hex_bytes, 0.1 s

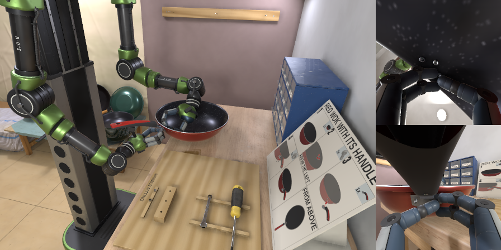R -93 498 838, 88 -29 38, 38 -8 -92, 0, tips 0 -7 130, 12 9 131, -12 2 128. L -87 486 838, -78 34 -52, 61 60 -52, 0, tips 0 8 128, 12 -9 130, -12 -3 128. Base. Camera 1439, 1 49 87, 100 -2 0

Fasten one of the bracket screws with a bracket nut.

800800800800800800FFF8008008008007F47F48008008007FE7F580281E82D9DBFFF800800800800800800800800800800800800
